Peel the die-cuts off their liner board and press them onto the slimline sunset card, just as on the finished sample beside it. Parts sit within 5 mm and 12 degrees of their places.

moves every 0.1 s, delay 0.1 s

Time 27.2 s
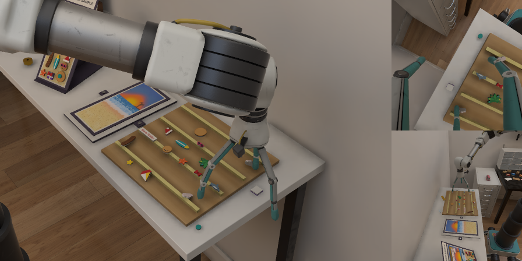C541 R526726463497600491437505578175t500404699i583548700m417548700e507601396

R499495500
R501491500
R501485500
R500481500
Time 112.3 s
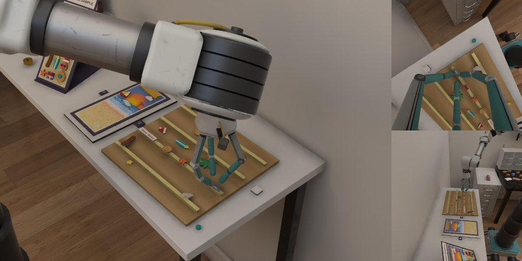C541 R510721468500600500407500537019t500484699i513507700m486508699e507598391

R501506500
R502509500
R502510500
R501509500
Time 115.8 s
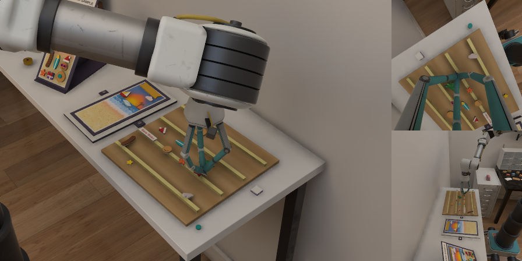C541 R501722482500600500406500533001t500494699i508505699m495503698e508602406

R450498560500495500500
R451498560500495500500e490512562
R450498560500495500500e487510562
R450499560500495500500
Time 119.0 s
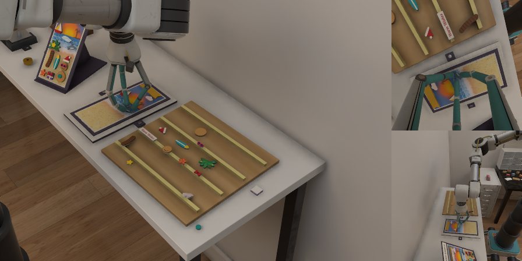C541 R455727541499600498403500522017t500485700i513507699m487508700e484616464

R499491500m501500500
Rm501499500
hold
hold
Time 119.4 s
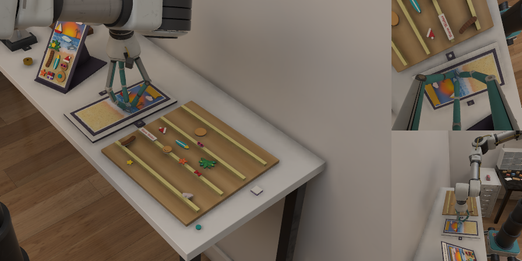C541 R455725541499600498403500522017t500485700i513507699m487507700e485615464

R500499495497500496500t500497500i502501500m498501500
R501499490495500492500t500495500i504502500m497502500
R501500487493500490500m497502500
R501500487493500490500
R500503491495500493500
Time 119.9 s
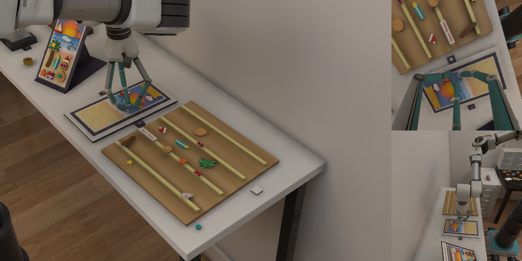C541 R456725538506600493403508522025t500481700i516509699m484509700e483614466

R500505495
R499505498
R499504499
R499502500
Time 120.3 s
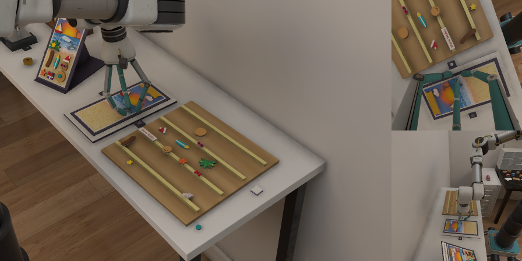C541 R457726536511599489403513522026t500481700i517510699m484509700e482614467

hold
hold
R499500500
hold
hold
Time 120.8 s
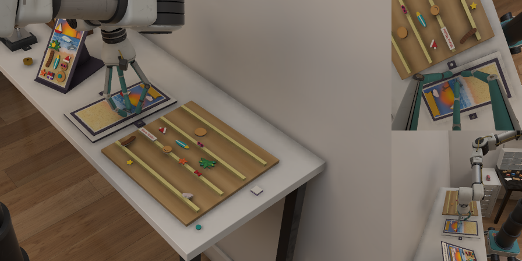C541 R457727536511599490403513522025t500481700i517510699m484509699e482615467

R499500500
R499501500m499501500
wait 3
R499498500
R499495500m498501501
R503495500
R507496501
R507499501m501500500
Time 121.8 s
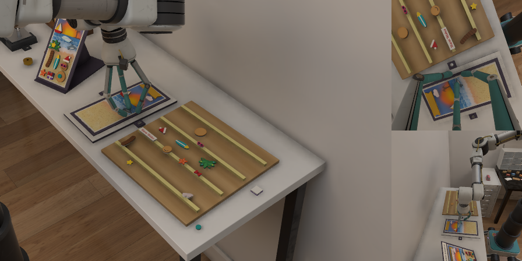C541 R458726536511599489403513522027t500481700i517510699m483510700e482614467

R504502501
R500503501
R498503500
R497502500
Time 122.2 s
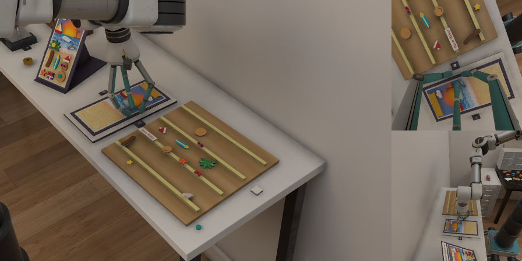C541 R459727536511599489403513522026t500481700i517510699m483510700e482615467

R497501500
R496500500
hold
R497499500
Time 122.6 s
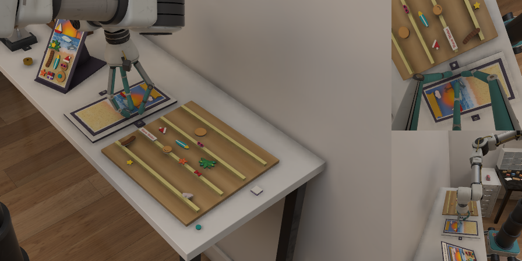C541 R459727536511599489403513522026t500481700i517510699m483510700e482615467

R498498500
R500494500
R501489501
R499489506503500504500
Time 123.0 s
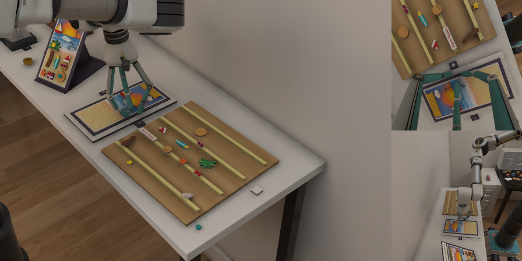C541 R459727536511599489403513522026t500481700i517510699m483510700e482614467

R494492510505500508500e507497494
R491496512506500510500
R491498511506500509500
R493499508505500506500
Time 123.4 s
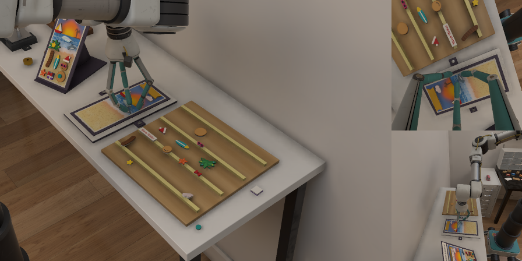C541 R457724539504600494403505522026t500481700i517510699m483510700e484614465

R495499505503500504500
hold
hold
hold
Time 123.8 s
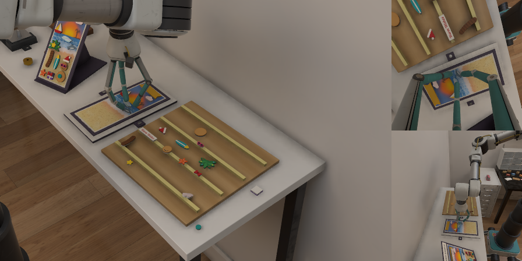C541 R455724541499600498403500522026t500481700i517510699m483510700e485615464

hold
R494500499499500504500
R489500499499500508500
R485500499499500511500
R486500499499500511500
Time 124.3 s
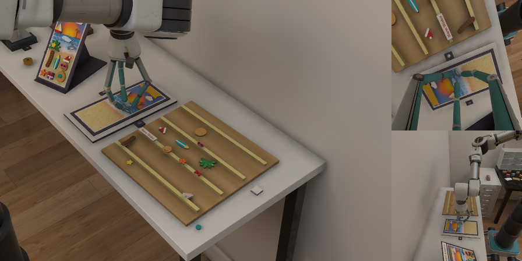C541 R453725541494600497403495522026t500481700i517510699m483510700e485616463

R489503499499500508500
R493505500
R496505500
R498504500
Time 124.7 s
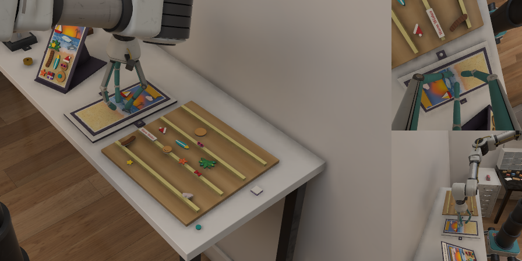C541 R450726540485599496404487523026t500481700i517510699m483510700e484617463

hold
R499501500
hold
hold
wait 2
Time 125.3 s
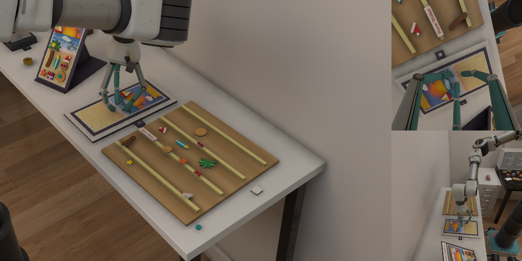C541 R450727540485599496404487523025t500481699i517510699m483510700e484618463

R499501500
hold
hold
R498501500
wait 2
R498499500t500499501
R498496500
R498496496t500499501
R497496492t500499500
R497499491t500500499
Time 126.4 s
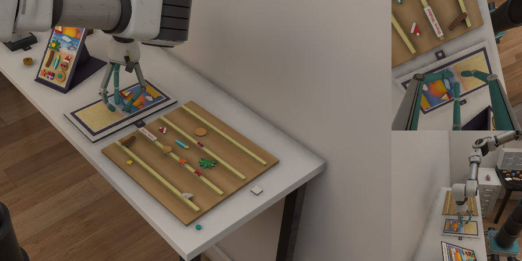C541 R449726540485599496404487523026t500480700i517510699m483510700e485618462

R498502494
R498504498
hold
R499502501
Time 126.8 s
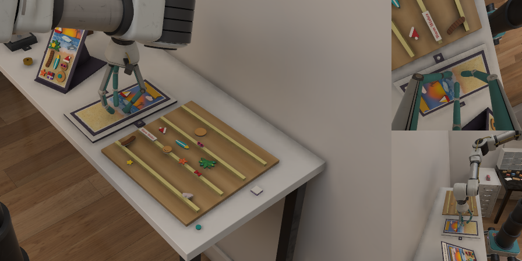C541 R449727538485599496404486523026t500480699i517510699m483510700e485618461

R499500502
R500500503
hold
hold
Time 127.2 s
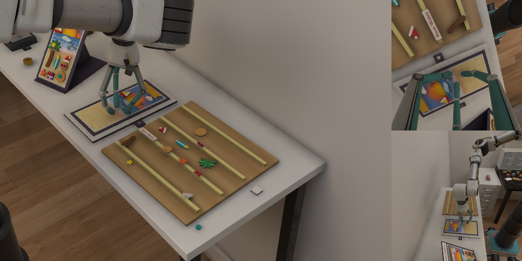C541 R449727539485599496404486523026t500480699i517510699m483510700e485618461

R499498501
R498494499
R499489498500500499500t500500501
R504489500501500495500e504490503
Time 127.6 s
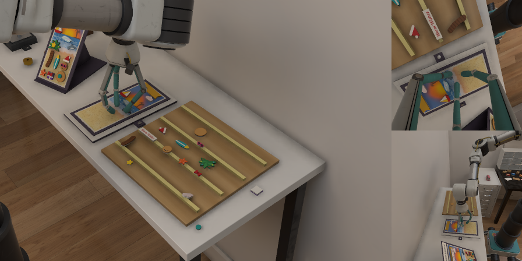C541 R449726539485599496404487523026t500480699i517510699m483510700e485618461

R510492504501500491500
R513496507501500489500
R512498508501500489500
R509499506501500492500
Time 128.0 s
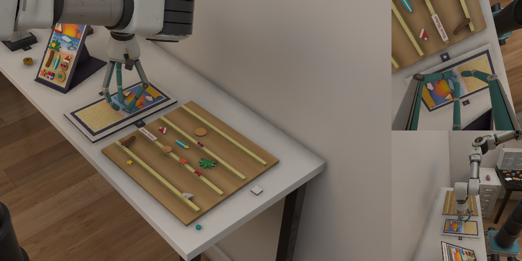C541 R454725540495600497403496522026t500480700i517510699m483510700e485615463

hold
hold
hold
hold
R504495494500496500500t500498499i502501500m498501499
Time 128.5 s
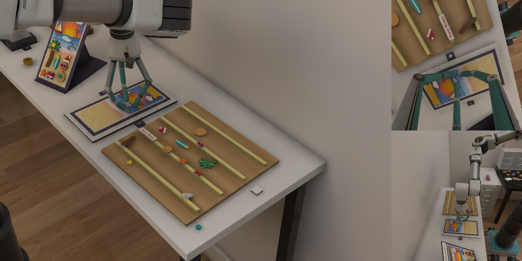C541 R455725541499600498403499522026t500480700i517510699m483510700e485614464

R511492486500490500500
R526491472500479500500i502501500m498501500
R538492458501468500500t500499500e533480462
R549493448501461501500e537476452
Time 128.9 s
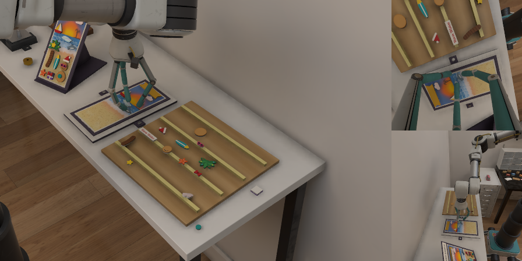C541 R460723536499600498400500509030t500479699i519511699m481511699e491611457

R553495442501457501500e536475447
R555497440500455501500e532475446
R555498439500454501500e528477445
R555499440500454501500e524477445
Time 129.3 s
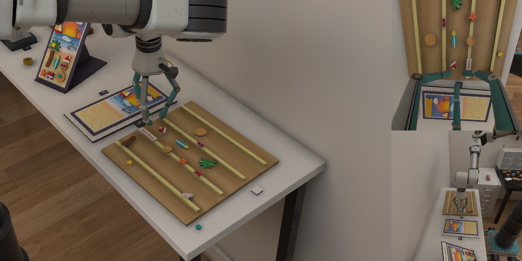C541 R478722518499600499407499463031t500478699i519511699m481511700e502603440

R555499440501454501500e520478446
R554500441501455500500e516479448
R551501443501457500500e512486447
R541502454500465500500e507496453
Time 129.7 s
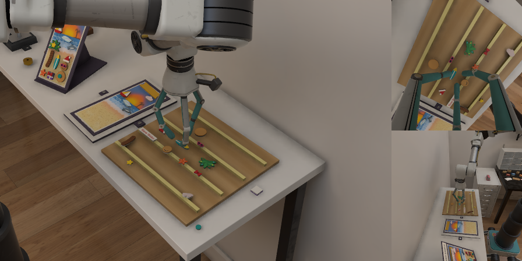C541 R496722499499600499436499423031t500478699i519511699m481511700e508596422

R529503467500475500500e503503465
R516502481500485500500
hold
hold
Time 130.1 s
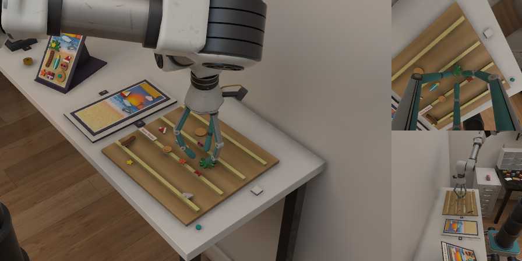C541 R505723488499600500460499408031t500478699i519511699m481511700e509597413

hold
hold
hold
R500506500500500499500
R501513500501500499500
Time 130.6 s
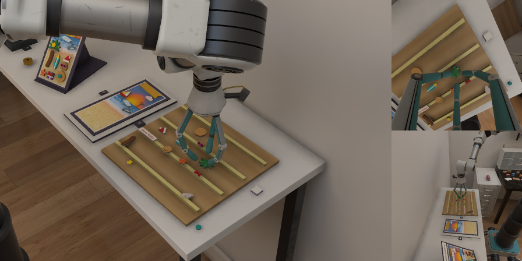C541 R506723488499600500461499408031t500478699i519511699m481511700e509597413

R501516500
R500513500
R499508500
hold
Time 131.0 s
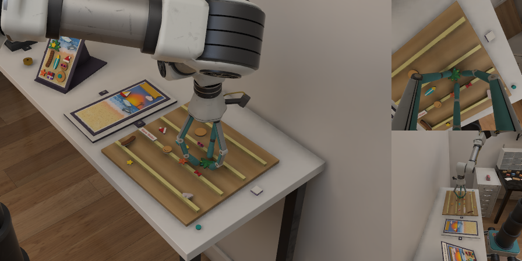C541 R506728488500600501461500408031t500478699i519511699m481511700e508600414

hold
hold
Rt500502500i498499500m502498500
Rt500504500i496498500m504497500
Rm504497500
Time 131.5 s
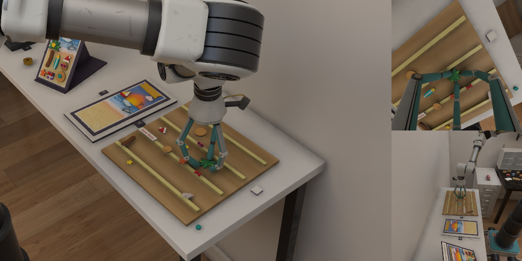C541 R506728488500600501461501408027t500480699i517510699m483510700e508600414

Rt500500501i496498500m501500500
Rt500504499i494497498m506497498
Rt500507498i491495497m510495497
Ri492495497m509495497
Rt500506498i492495497m509495497
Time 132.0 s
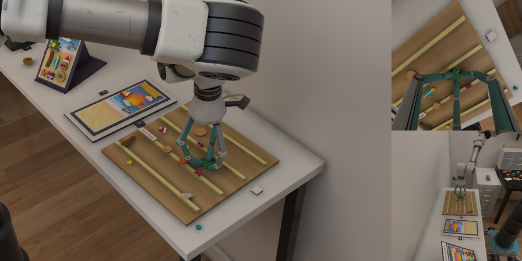C541 R506728488500600501461501408018t500485698i514508698m487507699e508600414

Rt500504498i492495497m509495497
Rt500506499i490494497m510495497
Rt500507498i489493496m511494496
Rt500508498i488493496m513493496
Rt500509497i486492495m514492495
R499498501t500510497i485491494m516491494
R499494501
R497489503500504499500
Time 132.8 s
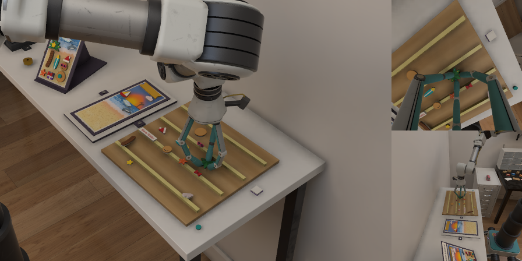C541 R506728488500600501461500408017t500485698i514508698m487507699e508600414

R494484506500509499500
R486483512500521499500
R477485521500535500500
R469489529500548500500e496511518
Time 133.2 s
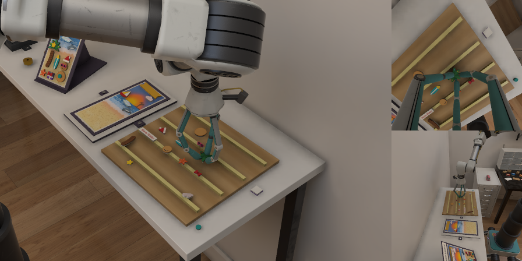C541 R503723491500600501444501417017t500485698i514508698m487507699e508599415

R464492535500556500500e494515524
R462495537500560500500e492519527
R461498537500562500500e490522527
R461498537500563500500e488525528
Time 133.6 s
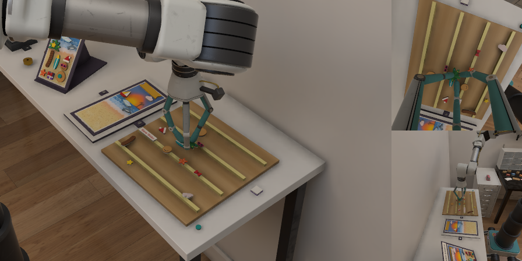C541 R492722502501600500406501466017t500485698i514508698m487507699e506605423

R461499537500563500500e486526528
R461499537501563500500e485526528
R461499538501563500500
R461499537501563500500
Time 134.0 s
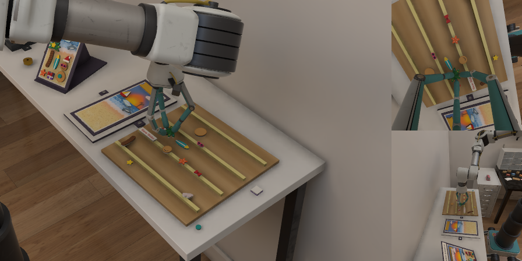C541 R480722514500600500406500533017t500485698i514508698m487507699e501613433

R461499537500563500500
R461499537500562500500
R461499537500563500500e474526531
R461499537500563500500e472525531
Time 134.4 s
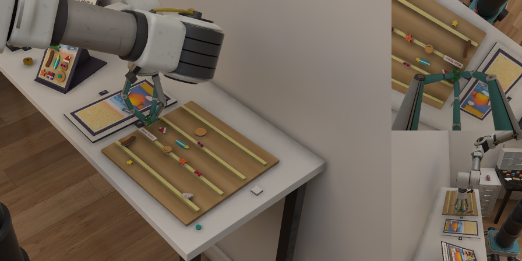C541 R468722526500600500449500586017t500485698i514508698m487507699e494622442

R461499537501563500500e470524531
R461499537501562500500
R461500537501562499500
R462501536500562500500
